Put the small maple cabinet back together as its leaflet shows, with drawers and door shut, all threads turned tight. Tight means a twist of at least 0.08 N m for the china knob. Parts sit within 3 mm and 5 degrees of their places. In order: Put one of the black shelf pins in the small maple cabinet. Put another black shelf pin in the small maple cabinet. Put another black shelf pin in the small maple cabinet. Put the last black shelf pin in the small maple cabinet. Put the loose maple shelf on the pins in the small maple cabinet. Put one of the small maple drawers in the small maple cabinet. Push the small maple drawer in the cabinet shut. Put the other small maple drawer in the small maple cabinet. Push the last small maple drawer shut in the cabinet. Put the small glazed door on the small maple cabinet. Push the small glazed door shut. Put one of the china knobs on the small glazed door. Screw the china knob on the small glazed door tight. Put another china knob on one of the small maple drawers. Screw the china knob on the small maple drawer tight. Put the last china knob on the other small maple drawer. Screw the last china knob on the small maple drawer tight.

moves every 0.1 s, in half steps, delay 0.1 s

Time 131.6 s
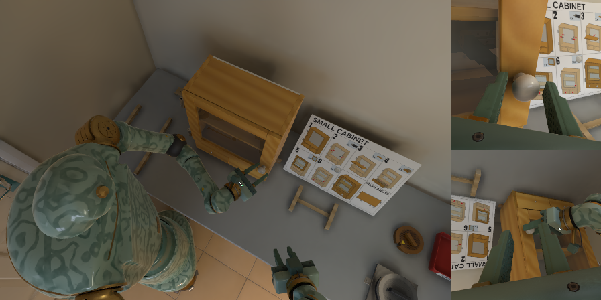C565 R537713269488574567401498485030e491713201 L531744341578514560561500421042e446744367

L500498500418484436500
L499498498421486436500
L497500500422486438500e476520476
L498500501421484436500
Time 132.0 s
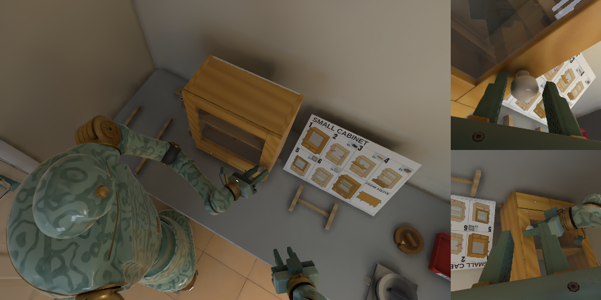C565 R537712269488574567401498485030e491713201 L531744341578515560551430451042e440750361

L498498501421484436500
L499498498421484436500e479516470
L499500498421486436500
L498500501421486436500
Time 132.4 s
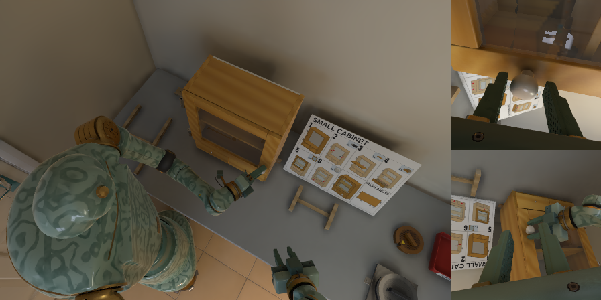C565 R537713269488574567401498485030e491713201 L531744341578514561510401509042e435754355

L498498501419484438500
L499498498419484438500e480510465
L499500498421486436500
L498500501421486436500
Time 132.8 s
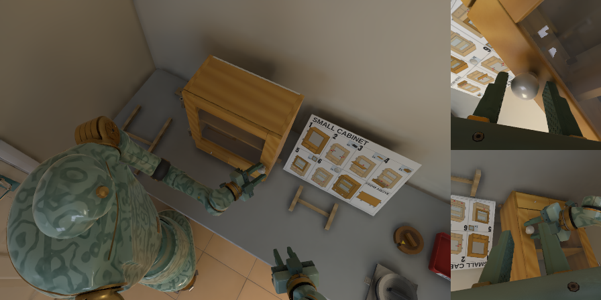C565 R537713269488574567401498485030e491713201 L531744342578514561464431562042e430757347

L497498500418484436500e481506463
L499498498425486441500
L499500498454492463500
hold
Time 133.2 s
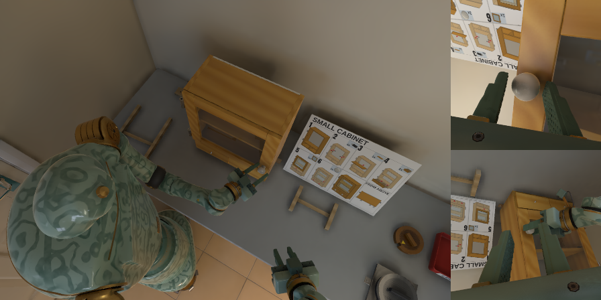C565 R537713269488574567401498485030e491713201 L530744342578514561439495579042e426758339

L500500500499500498500
L500498500500500500500
L500498500505500503486
L499500498534506526500
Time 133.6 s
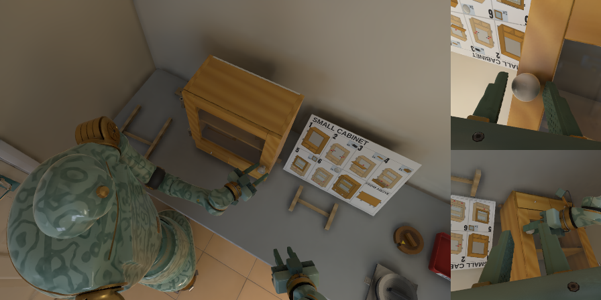C565 R537713269488574567401498485030e491713201 L530744342578514561438498579042e425758338

L499500498563512551500
L498498501575514559500e518494540
L500498503577514561500
L500500503578514562500
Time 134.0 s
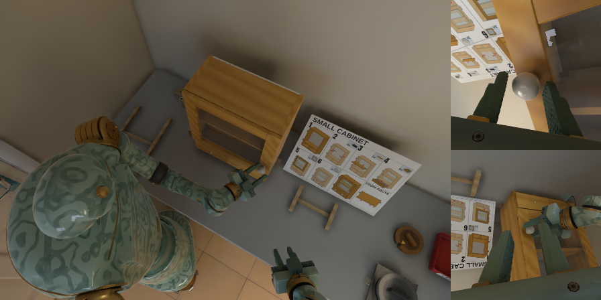C565 R537712269488574567401498485030e491713201 L530744342578514561456443569032e428758343

L498498501579514561500
L498498501581516562500e524488540
L500498503579514561500
L500498503579514561500
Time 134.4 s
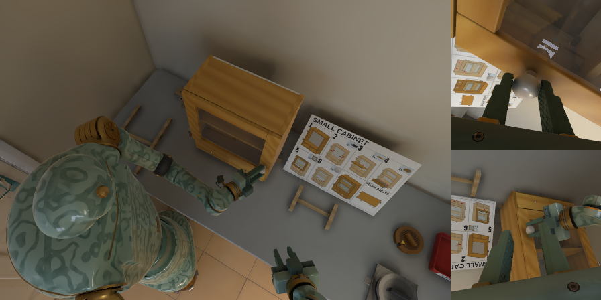C565 R537713269488574567401498485030e491713201 L530745341578515561500403523030e432756351

L501496502578514559500
L500496500579516561500e527480535
L501496502579516561500
L501498502579516561500
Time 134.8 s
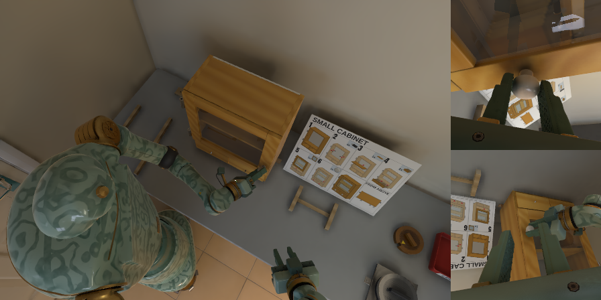C565 R537713269488574567401498485030e491713201 L530745341578515561544418464030e437752358

L500496500580516558500
L500498500581516560500
L500498500578516559500e528472529
L500498500578516559500
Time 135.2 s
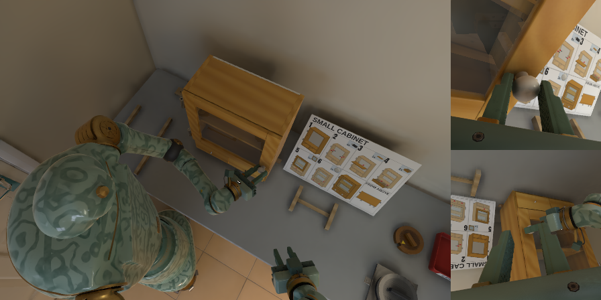C565 R537713269488574567401498485030e491713201 L530745341578515561562478425030e442748364

L501498502578516559500
L501498502578516562500
L500498500571514557500
L497498500544510533500
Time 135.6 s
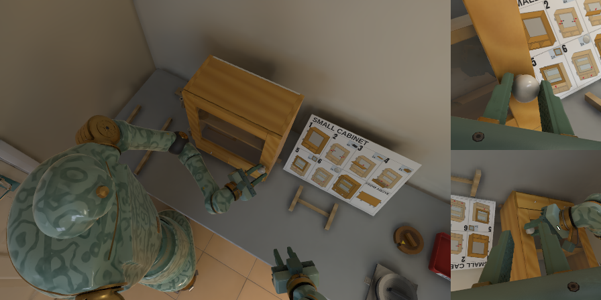C565 R537713269488574567401498485030e491713201 L531745341578515560546551427030e448742369

L497498500518504511500
hold
hold
L497498500466494474511e493510495
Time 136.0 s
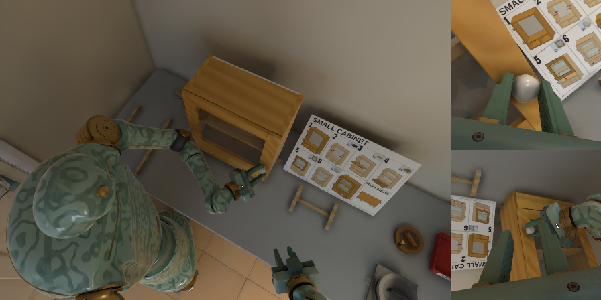C565 R537713269488574567401498485030e491713201 L531745341579515560538565434030e450740371

L497498500433486447500
L497498500422484438500
L497498500421484436500
L497498500422486438500
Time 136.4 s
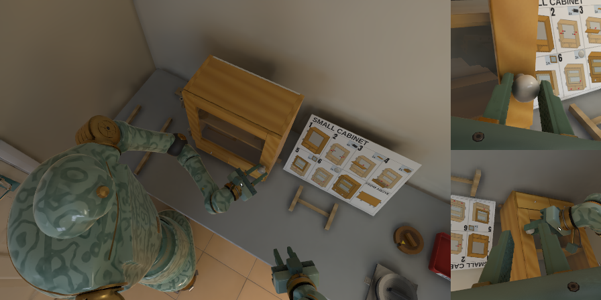C565 R537713269488574567401498485030e491713201 L531745341579514560559511420030e447744368

L497498500422486441500e477522477
L500500500421484439500
L500500500423484439500
L497500500425486441500
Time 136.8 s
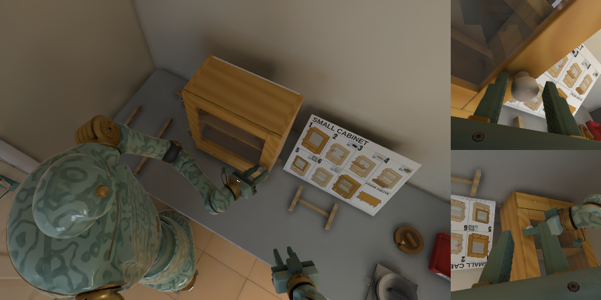C565 R537713269488574567401498485030e491713201 L531744341578515561556440443041e441749363

L497498500423486439500e478518474
L500498500423484439500
L500500500423484439500
L499500498423486439500
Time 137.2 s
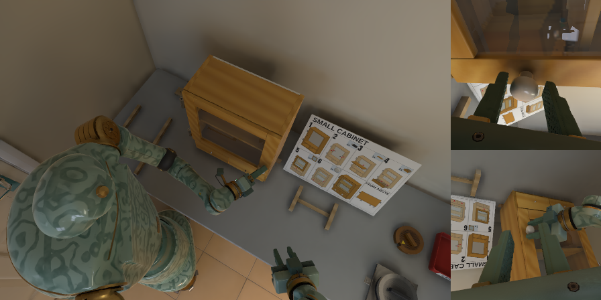C565 R537713269488574567401498485030e491713201 L531744342578515561522402496041e436753356

L497500500425486438500e479512473
L497498500425486438500
L500498500422486438500
L500500500422486441500e481508466
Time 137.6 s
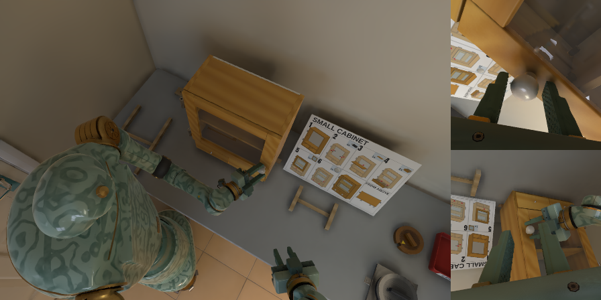C565 R537712269488574567401498485030e491713201 L531744342578514561475418551041e431756349

L497500500423486439500
L497498500423484439500
L499498498427486444500e487504469
L499500498457492466500
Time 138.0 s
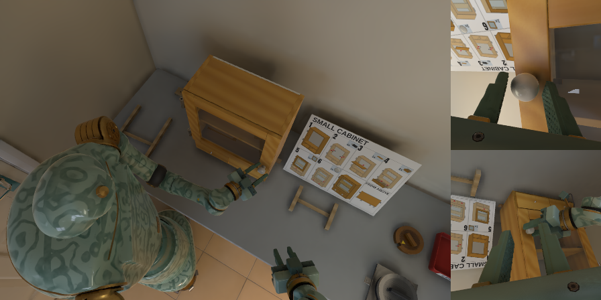C565 R537713269488574567401498485030e491713201 L530744342577515562442477578041e427758341

hold
L498500501499500498500
hold
L500498500507502505486
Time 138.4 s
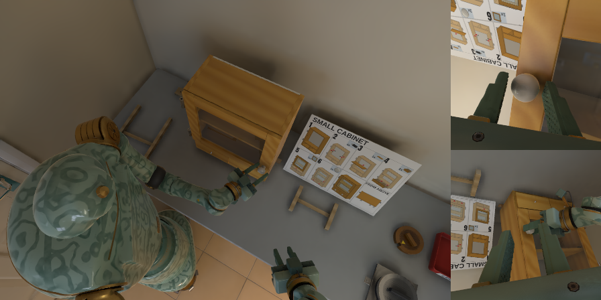C565 R537713269488574567401498485030e491713201 L530744342578514561439494579041e426758339

L500498500535506528500
L500498500566512551500
L500498500581516562500
L500498500583516565500e521492543
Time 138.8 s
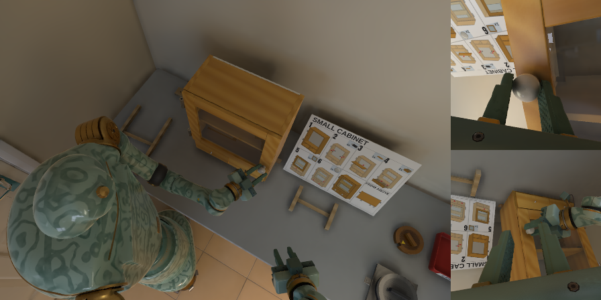C565 R537713269488574567401498485030e491713201 L531744342578515561451453573030e427758342

L498498501585516567500
L498498501585516564500
L498496501584516563500
L498496501585516564500e527484537
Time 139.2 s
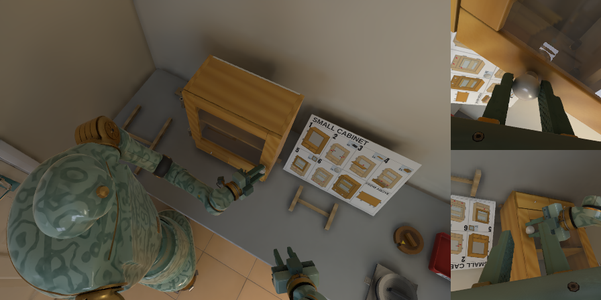C565 R537713269488574567401498485030e491713201 L531745342578515561496404529030e432756350

L498496501585516564500
L500496503585516564500
L500496503586516563500
L500496500586516563500e530476535
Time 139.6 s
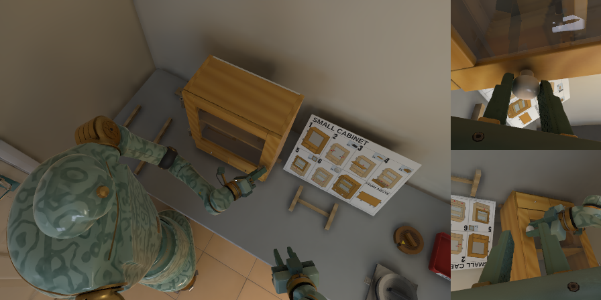C565 R537713269488574567401498485030e491713201 L531745341578515560543416466030e437753358

L500498500585516564500
L501498502585516564500
L500498500583518565500
L500500500582518564500e528468532
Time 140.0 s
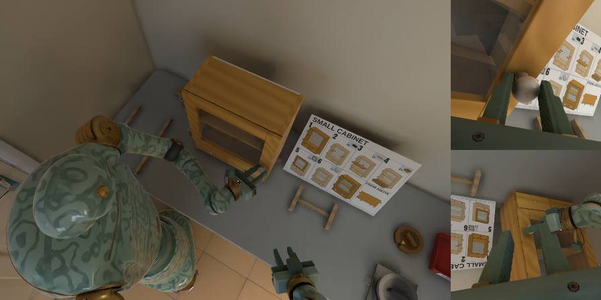C565 R537713269488574567401498485030e491713201 L531744341578514561563481425030e443748364

L500500500582518564500
L500500503577516561500
L498500501548510537500
hold
